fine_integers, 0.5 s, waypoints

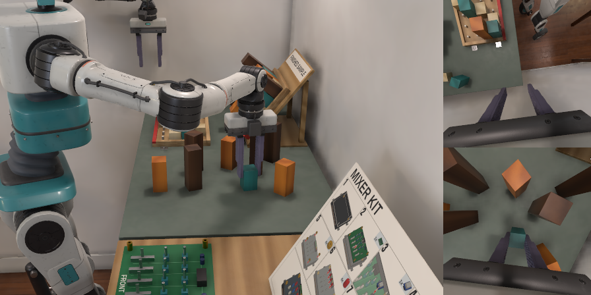R 499 -311 49, 0 0 -100, 98 -20 0, 37. L 463 427 167, 0 0 -100, -93 36 0, 58. Camera -79 -1379 675, 38 82 -42, 91 -42 1
49935,-31076,4888,-24303,-19898,-42,3731,46320,42721,16727,-17809,25825,22,5796

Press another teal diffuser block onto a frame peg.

49457,-29326,7712,-24228,-19935,-122,0,46337,42722,16746,-17623,25982,-50,5796
